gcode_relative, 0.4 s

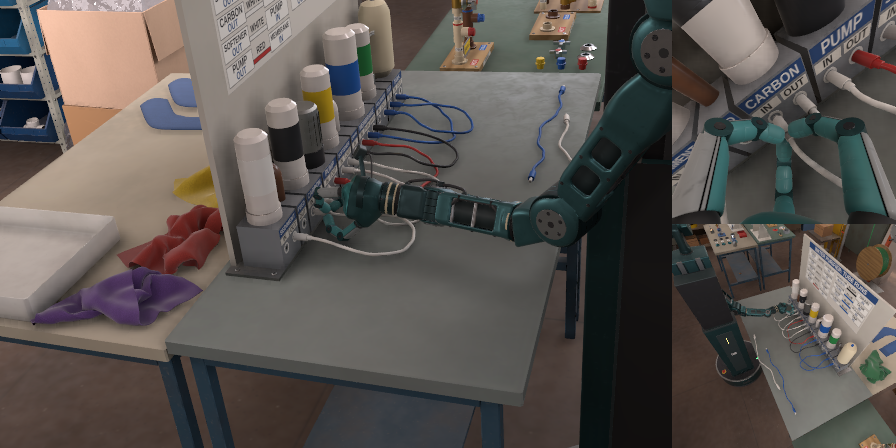R -109 -614 40, -25 -86 -45, -41 51 -76, 7, tips 0 -9 132, 12 7 138, -11 6 138. Base. Camera 1211 -18 850, -79 -35 -50, -33 94 -12

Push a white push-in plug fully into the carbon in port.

G91 G1 X1.2 Y-6.0 Z0.9 A0.0 B0.0 C0.0 S9.0
M100 (thumb) 0.0 1.0 -0.4
M100 (index) -1.0 0.0 0.1
M100 (middle) 0.0 0.0 -0.9
